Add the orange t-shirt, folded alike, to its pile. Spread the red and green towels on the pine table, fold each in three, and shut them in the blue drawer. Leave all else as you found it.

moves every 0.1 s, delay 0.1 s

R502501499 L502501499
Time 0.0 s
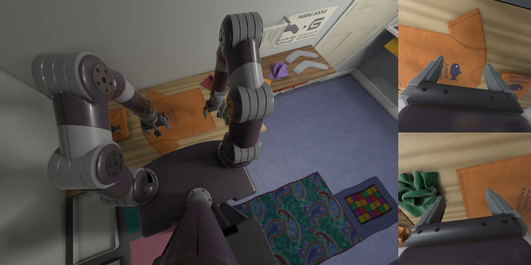C568 R524683347500600499405500468094e529558333 L446673319500600501405500468094e449551293 E481569

E490496
E466484
R502501500500500501500 L502500500 E432469
E401455
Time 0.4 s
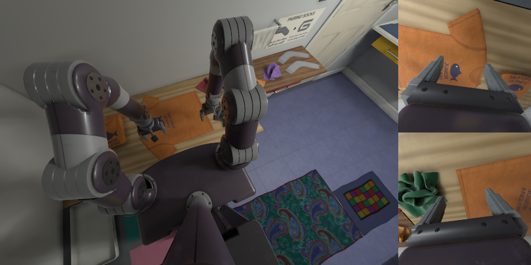C566 R515683348501600499408501460094e521558334 L440674313500600501408500461094e444552289 E476567

E382446
E380445
E396452
E426467
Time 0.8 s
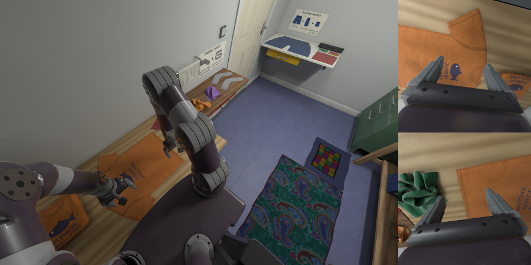C553 R459687338501600500438500422094e471563329 L409678273500600501437500422094e425556253 E448554

hold
hold
hold
hold
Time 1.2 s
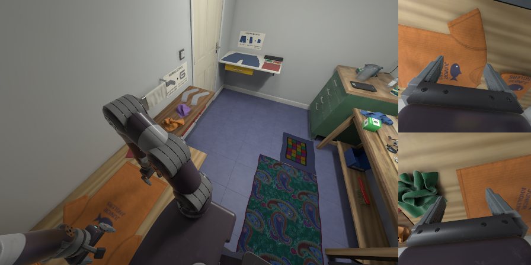C548 R439689328501600500454500411094e453564321 L402680254500600501453500412094e422558237 E437549

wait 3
E505500
E520500
E543500
E569500
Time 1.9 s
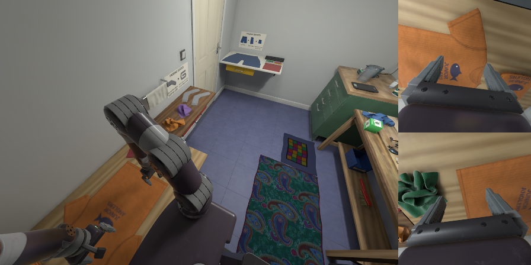C548 R441689329501600500452500412094e455565322 L403680256500600501451500413094e422558239 E438549

E595500
E619500
E639500
E655500
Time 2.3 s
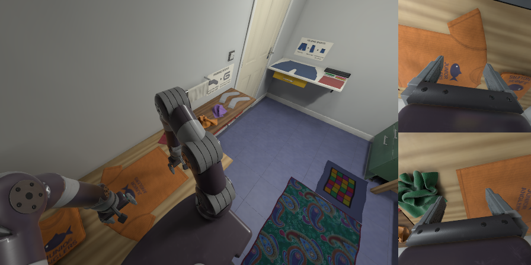C548 R481689344501600500423500436094e492564332 L419680289500600501423500436094e431558266 E460549

E666500
E672500
E672500
E666500
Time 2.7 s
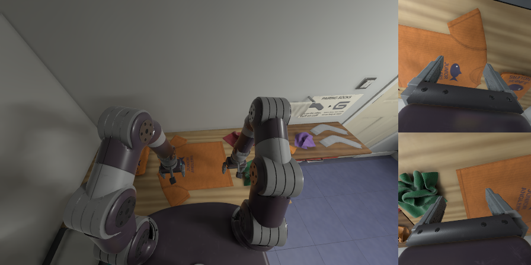C549 R560689328500600499400500501094e561564313 L478680327500600500400500502094e472557302 E500549

R501501499 E656500
E642500
E623500
E599500
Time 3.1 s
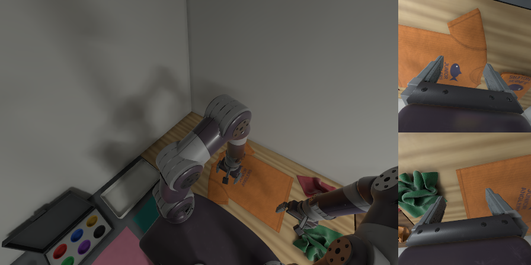C549 R610689265500600499424500565094e601564253 L546679318501600500425500566094e526557303 E540549

E572500
E543500
hold
hold
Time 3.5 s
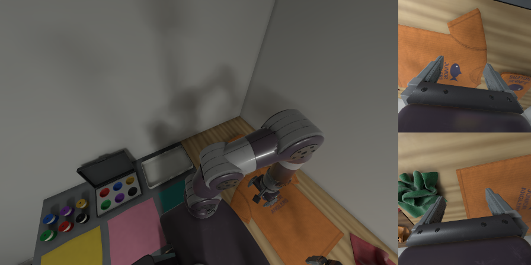C549 R616689223499600499453500588094e603564216 L575679295501600500453500588094e551557289 E561549

hold
hold
hold
hold
L500500506
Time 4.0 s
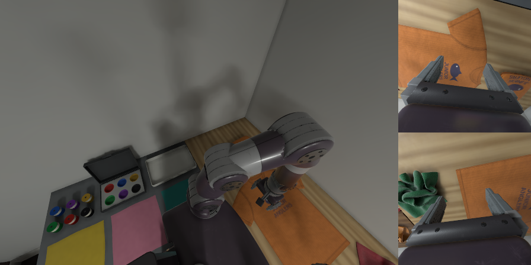C549 R616689220499600500455500589094e602564213 L577679293501600500456500590094e552557287 E563549

L501498515
L501497524
L501496531
L502496534
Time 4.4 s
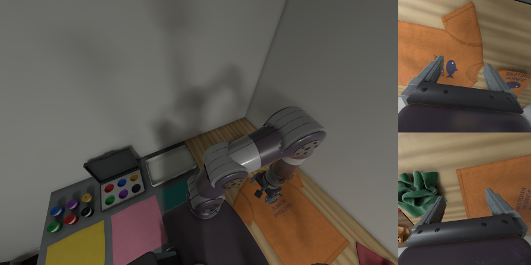C549 R616689220499600500455500589094e602564213 L578678302501600499456501590094e552557292 E563549

L503496535
L502495535
L501495535
L502495535
